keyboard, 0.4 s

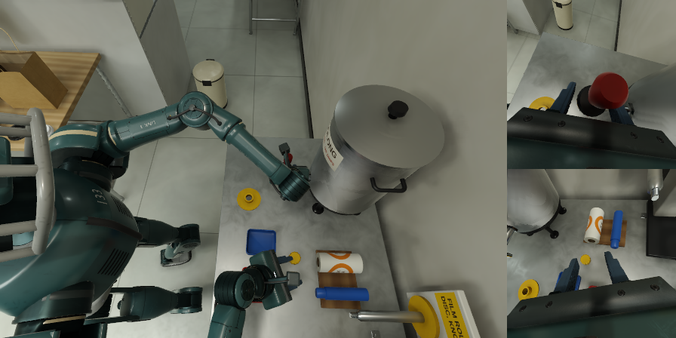R 104 651 64, 65 73 22, 32 0 -95, 48. L 110 681 383, 2 75 67, 100 -1 -2, 57. Base. Camera 839, 1 87 48, 100 -1 0

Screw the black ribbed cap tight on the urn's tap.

L> d1 w1 x40
